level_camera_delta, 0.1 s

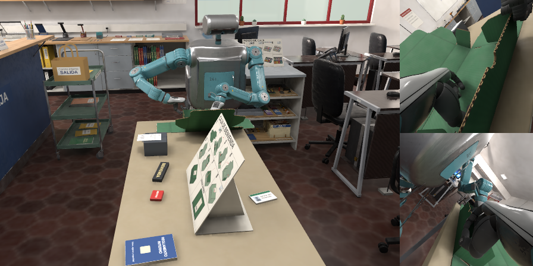R -87 665 1887, 44 90 -5, 90 -44 6, 0, tips 17 38 105, 20 52 107, 7 44 63. L 78 716 1827, 0 100 1, 39 0 92, 28, tips 16 -17 106, 16 -77 108, 6 -43 74. Base. Camera 715, 0 39 92, 100 0 0

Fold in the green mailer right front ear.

R501502500500500500500t503517490i503485489m500500503 L502510501503500498504t500500500i499492504m500500500 B500500500
